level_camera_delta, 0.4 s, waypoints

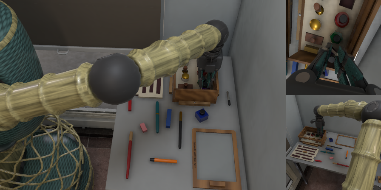R 221 992 855, -1 100 0, 100 1 -7, 18. Camera 1074, -1 78 62, 100 1 0

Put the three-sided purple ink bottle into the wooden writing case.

R500504500500500500482
